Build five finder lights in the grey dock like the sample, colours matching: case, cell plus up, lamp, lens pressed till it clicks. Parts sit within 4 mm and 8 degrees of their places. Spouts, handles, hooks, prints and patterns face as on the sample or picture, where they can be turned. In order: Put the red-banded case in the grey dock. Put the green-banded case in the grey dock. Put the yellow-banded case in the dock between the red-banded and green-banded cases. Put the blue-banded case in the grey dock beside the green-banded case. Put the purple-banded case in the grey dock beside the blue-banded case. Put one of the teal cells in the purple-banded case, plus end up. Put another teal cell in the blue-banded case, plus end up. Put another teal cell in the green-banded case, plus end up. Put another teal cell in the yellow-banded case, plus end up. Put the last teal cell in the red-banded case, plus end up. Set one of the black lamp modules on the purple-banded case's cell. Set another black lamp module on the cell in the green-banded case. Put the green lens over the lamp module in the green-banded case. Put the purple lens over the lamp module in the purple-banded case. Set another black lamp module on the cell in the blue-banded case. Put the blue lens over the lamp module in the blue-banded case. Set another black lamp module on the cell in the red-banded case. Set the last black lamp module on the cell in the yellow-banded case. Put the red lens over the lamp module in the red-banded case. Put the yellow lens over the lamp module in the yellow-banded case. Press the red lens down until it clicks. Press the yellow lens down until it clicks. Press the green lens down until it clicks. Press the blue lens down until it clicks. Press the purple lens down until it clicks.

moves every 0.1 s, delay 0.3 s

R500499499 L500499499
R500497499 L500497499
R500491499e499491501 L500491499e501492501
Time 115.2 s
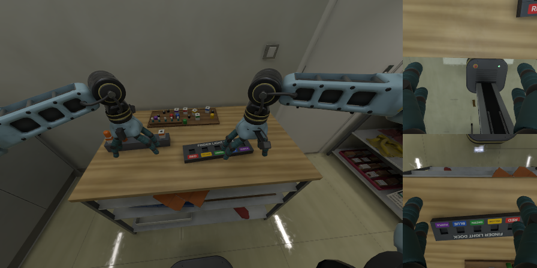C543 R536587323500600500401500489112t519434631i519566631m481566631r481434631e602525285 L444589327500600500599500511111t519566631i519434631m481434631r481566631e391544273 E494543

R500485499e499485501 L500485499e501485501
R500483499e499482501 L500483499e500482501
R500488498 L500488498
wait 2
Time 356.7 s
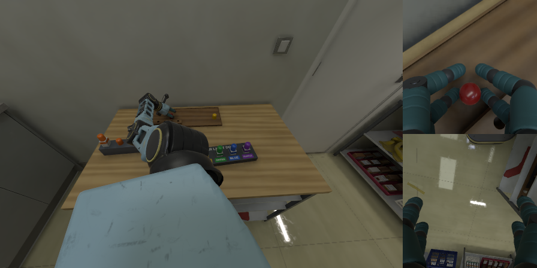C547 R599585211500600500472500596112t519434631i519566631m481566631r481434631e574524139 L450643431538577552580500441009t519513629i519488628m481481630r481520630e449588330 E574547

L499490499i500498500
L500478498r500498499
L503465492500505500500m500503499r500497499
L507457484500511500500
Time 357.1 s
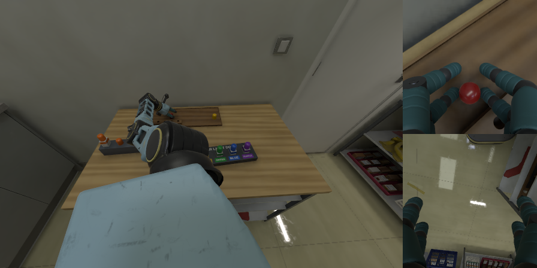C547 R599585211500600500472500596112t519434631i519566631m481566631r481434631e574524139 L450643431538577552580500441021t519519631i519482631m481479632r481521632e449588330 E574547

L513458471500517500500
L518463461500520500500m500503499e479498475
L521471453500522500500r500497499
L523477448500523500500m500504499
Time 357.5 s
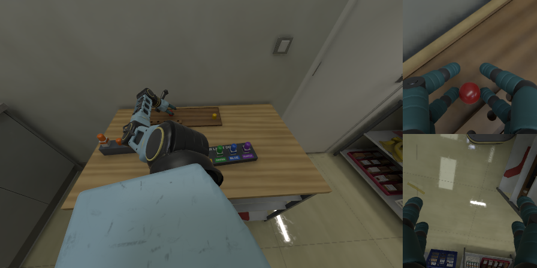C547 R600585211500600500472500596112t519434631i519566631m481566631r481434631e574524139 L451634429540577550578500437022t519519631i519480631m481479632r481521631e445587327 E574547

L524482446500524499500r500496499
L525485445500524499500e495514474
L525488444499524499500e499515475
L525490444499524499500m500504499
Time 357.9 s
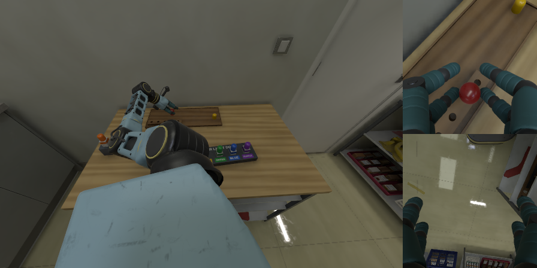C547 R600585211500600500472500596112t519434631i519566631m481566631r481434631e574524140 L458623416550577540561501421022t519519631i519480631m481479631r481521631e439587318 E574547

L526492444499524499500
L526494444499525499500m500505499r500495499
L526496443499525499500
L525497443499524499500
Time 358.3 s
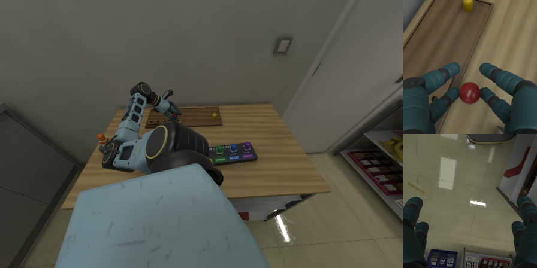C547 R599585211500600500472500596112t519434631i519566631m481566631r481434631e574524140 L466619398558577525539501408023t519519631i519480631m481479631r481521631e437592309 E574547

L525499443499524499500
L525500444499524499500
L525502444499524499500
L525504444499524499500m500505498r500494498
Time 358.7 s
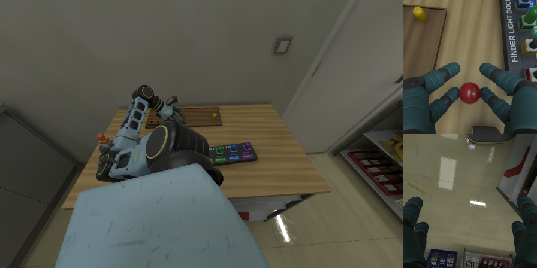C547 R599585211500600500472500596112t519434631i519566631m481566631r481434631e574524140 L475617379563577509513501401023t519519631i519480631m481480631r481520631e436594300 E574547

L524506446499523499500e497499478
L522509449499522499500e495496480
L517513460499518499500m500506498e496496484
L511516472499512499500e500500488
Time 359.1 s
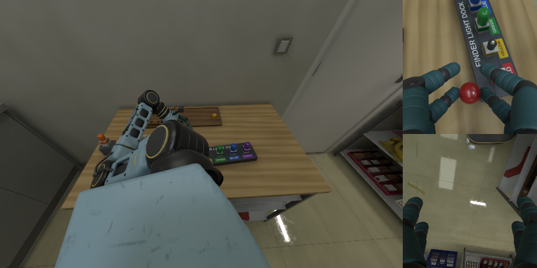C547 R599585211500600500472500596112t519434631i519566631m481566631r481434631e574524140 L483618360563577492487500401023t519519631i519480631m481480631r481520631e436595292 E574547

L506512485
L503507494500503500500m500506499
hold
hold
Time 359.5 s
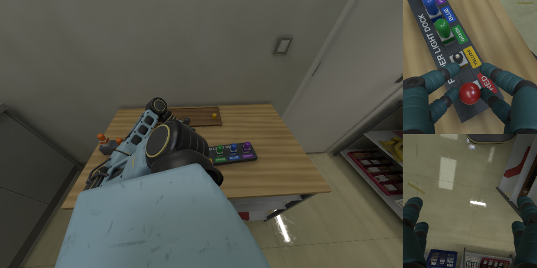C547 R599585211500600500472500596112t519434631i519566631m481566631r481434631e574524140 L489621346560577478466500406023t519519631i519480631m481480631r481520631e435594286 E574547

Lr500494498
L499500499m500507498
L498501499
L497502499
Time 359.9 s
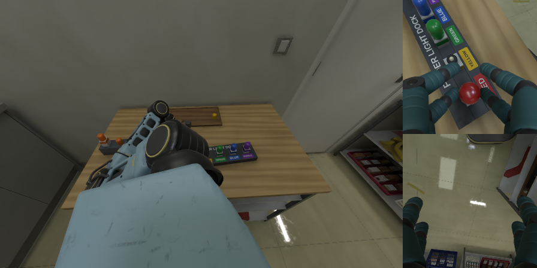C547 R599585211500600500472500596112t519434631i519566631m481566631r481434631e574524140 L490623345560577477464500407023t519519631i519480631m481480631r481520631e435594286 E574547

L497503499
Lr500493498
L498502499
L499503499m500507498
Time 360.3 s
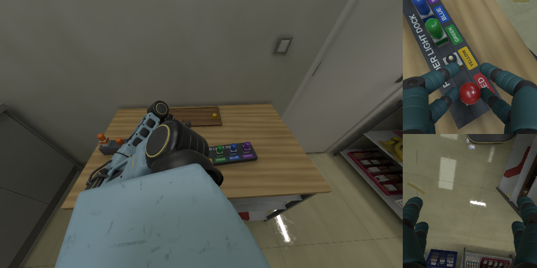C547 R599585211500600500472500596112t519434631i519566631m481566631r481434631e574524140 L490624345560577477464500407023t519519631i519480631m481480631r481520631e435594285 E574547

L499505499
L500508500
L500509500
L499510500m500508498
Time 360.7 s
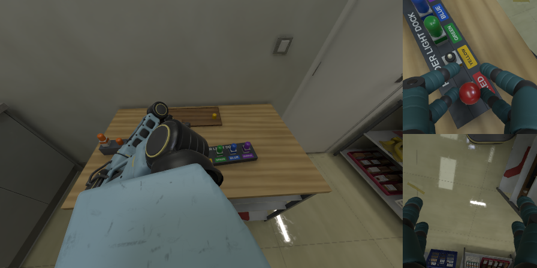C547 R599585211500600500472500596112t519434631i519566631m481566631r481434631e574524140 L489625344560577477464500407023t519519631i519480631m481480631r481520631e435594285 E574547

L499511500
L499511499
L500509499
Lr500492498
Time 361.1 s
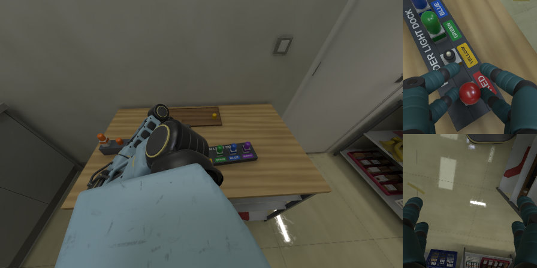C547 R599585211500600500472500596112t519434631i519566631m481566631r481434631e574524140 L489628344560577477464500407023t519519631i519480631m481480631r481520631e436595284 E574547

hold
hold
L499500500t500506500i500494500m500501498r500499499
Lt500509500i500491500m500497499r500503499
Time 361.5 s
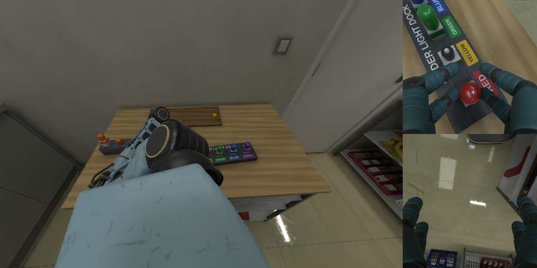C547 R599585211500600500472500596112t519434631i519566631m481566631r481434631e574524140 L490630344560577477464500407023t519519631i519480631m481480631r481520631e436596284 E574547

Lm500495499r500504499
Lm500495499r500505500
Lm500495500r500506500
Lm500496501r500505501
Lm500497501
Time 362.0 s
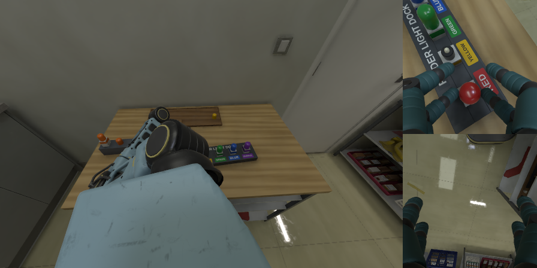C547 R599585211500600500472500596112t519434631i519566631m481566631r481434631e574524140 L489631344560577477464500407038t519528631i519473631m481477630r481523630e436596284 E574547

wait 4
L499500500
hold
hold
hold
L500490499
L500479501
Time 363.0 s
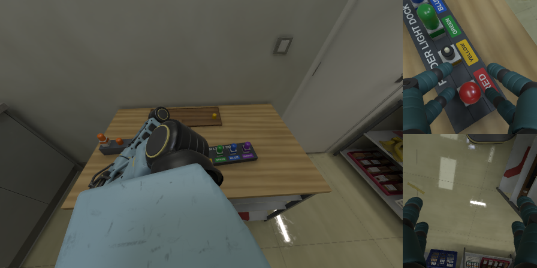C547 R599585211500600500472500596112t519434631i519566631m481566631r481434631e574524140 L489631345560577477464500407040t519528631i519471631m481472631r481528631e436596284 E574547

L504469510500498500500
L509465522500495499500
L516471537500490499500
L521480549500487499500
L524489556500485500500
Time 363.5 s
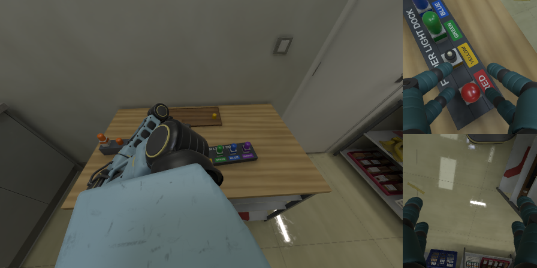C547 R599585211500600500472500596112t519434631i519566631m481566631r481434631e574524140 L490625345560577477464500407040t519528631i519471631m481472631r481528631e435595286 E574547

L525494559500485500500
L526497560500484500500
L526499560501484500500
L526500560501484500500
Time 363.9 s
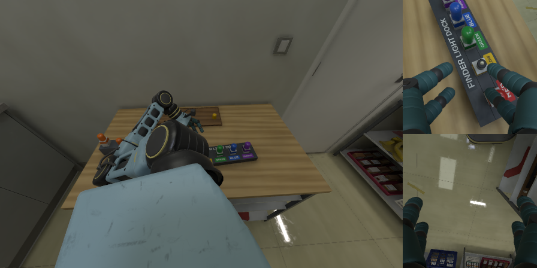C547 R599585211500600500472500596112t519434631i519566631m481566631r481434631e574524140 L496617360562577484476500403040t519528631i519471631m481472631r481528631e436595299 E574547

L525502560502484500500
L525504560502483500500
L525506559502483500500
L525508559501483500500
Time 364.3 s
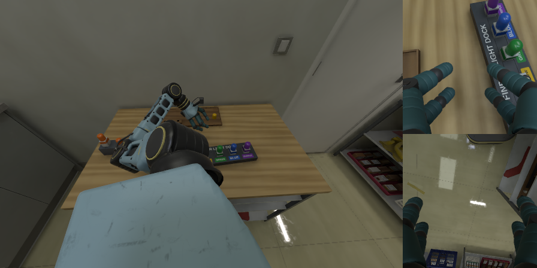C547 R599585211500600500472500596112t519434631i519566631m481566631r481434631e573524140 L505617380564577494493499400040t519528631i519471631m481472631r481528631e442594314 E574547

L524510559501484500500
L524513559501484500500
L523516557502484500500
L522522553502484500500
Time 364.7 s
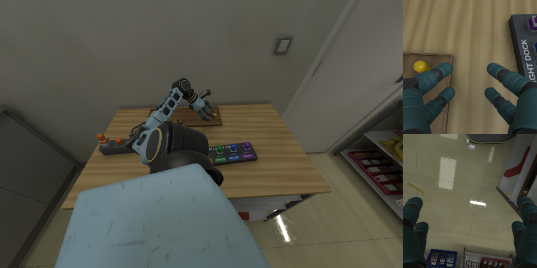C547 R599585211500600500472500596112t519434631i519566631m481566631r481434631e573524139 L513619400564577506511499401040t519528631i519471631m481472631r481528631e450592327 E574547

L519527547502484501500
L513529535502487501500
L508527522501490501500
L503519510
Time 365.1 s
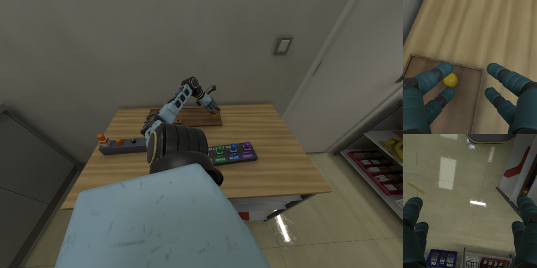C547 R599585211500600500472500596112t519434631i519566631m481566631r481434631e573524139 L521624419562577517528498404040t519528631i519471631m481472631r481528631e460588339 E574547

hold
L499503500501499500500
hold
hold
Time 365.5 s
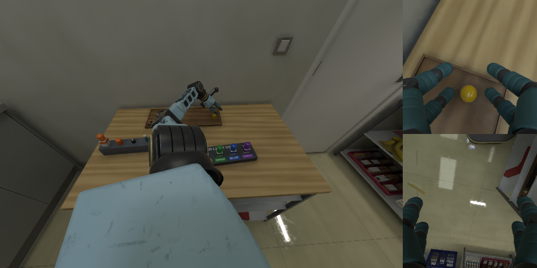C547 R599585211500600500472500596112t519434631i519566631m481566631r481434631e573524139 L525633429559577525539499408040t519528631i519471631m481472631r481528631e468587343 E574547

L499508498
L499517497
L499524497
L499524498
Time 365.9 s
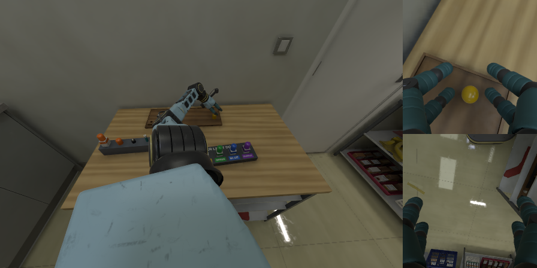C547 R599585211500600500472500596112t519434631i519566631m481566631r481434631e573524139 L525634430559577526540500408040t519528631i519471631m481472631r481528631e468588343 E574547

L499516499
L499508499
hold
hold
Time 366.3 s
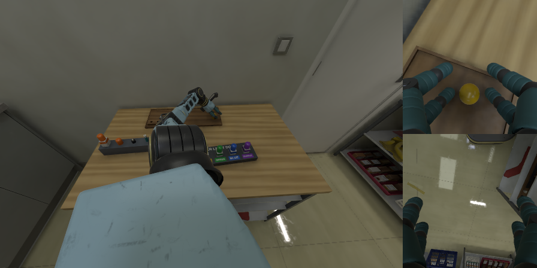C547 R599585211500600500472500596112t519434631i519566631m481566631r481434631e573524139 L525641429559577526540500408040t519528631i519471631m481472631r481528631e470589342 E574547

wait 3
L499498498
Le497497501
hold
hold
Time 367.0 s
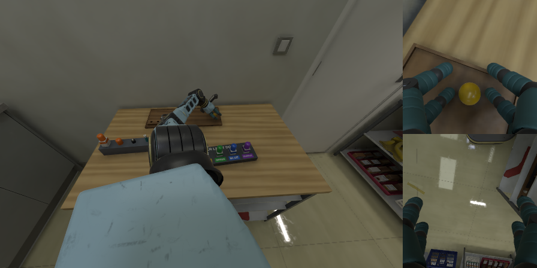C547 R599585211500600500472500596112t519434631i519566631m481566631r481434631e573524139 L525643429559577526540500408040t519528631i519471631m481472631r481528631e471590342 E574547

hold
hold
Lt500495500i500505500m500505500r500495500
hold
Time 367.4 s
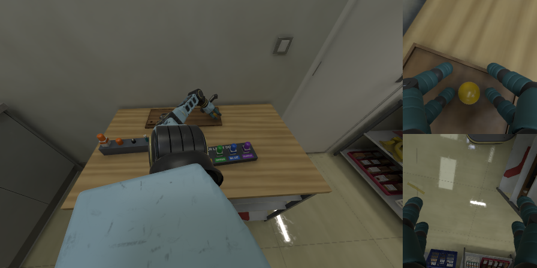C547 R599585211500600500472500596112t519434631i519566631m481566631r481434631e573524139 L524643429559577526540500408040t519528631i519471631m481472631r481528631e470589342 E574547

Lt500495500i500505500r500495500
Lt500495500i500505500m500505500r500495500
Lt500499500i500502500m500501500r500498500
Lt500494498i500510497m500510497r500490497
Lt500498500i500503500m500502500r500498500
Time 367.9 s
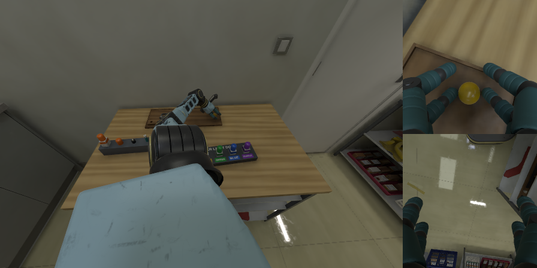C547 R599585211500600500472500596112t519434631i519566631m481566631r481434631e573524139 L524643429559577526540500408030t519523631i519476631m481476631r481524631e470589342 E574547

Lt500495499i500508498m500508498r500492498
Lt500492498i500513496m500515496r500484495
Lt500491497i500514494m500517494r500482493
Lt500504502i500494502m500500501r500499500
